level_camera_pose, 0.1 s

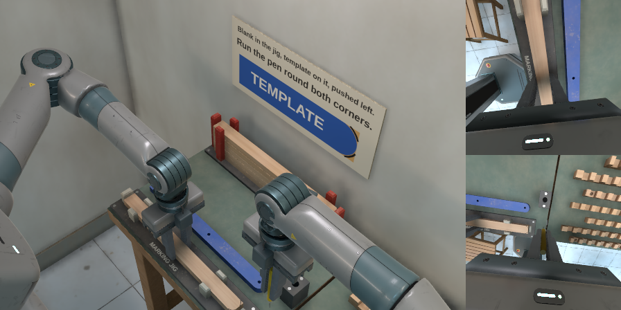R 68 923 540, -3 100 -2, 66 0 -75, 12. L -129 1032 710, 0 100 0, 75 0 66, 33. Base. Camera 1861, 0 72 70, 100 1 0
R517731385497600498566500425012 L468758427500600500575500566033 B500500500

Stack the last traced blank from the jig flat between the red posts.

R525729394498600498566500425000 L468753427500600500575500566000
